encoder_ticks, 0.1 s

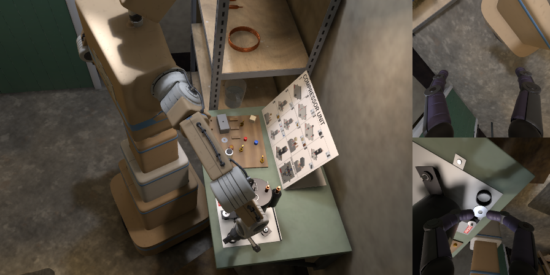R joints 46 94 -115 91 -20 14 -98, 95 -562 875, 3 21 -98, -99 -10 -5, 20, tips 0 -20 130, 0 16 130. L joints -31 12 -5 66 -4 -30 59, 39 355 642, 7 6 -100, -69 -72 -9, 126, tips 0 74 146, 0 -73 147. Torso joints 660. Base. Camera -252 -864 2181, 29 46 -84, 88 -48 4
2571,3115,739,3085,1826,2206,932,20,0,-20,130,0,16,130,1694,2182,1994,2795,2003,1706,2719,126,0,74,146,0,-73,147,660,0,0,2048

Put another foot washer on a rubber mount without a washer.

2607,3045,802,2970,1714,2247,919,5,0,-17,128,0,11,128,1695,2182,1995,2795,2003,1707,2719,126,0,75,146,0,-74,147,660,0,0,2048
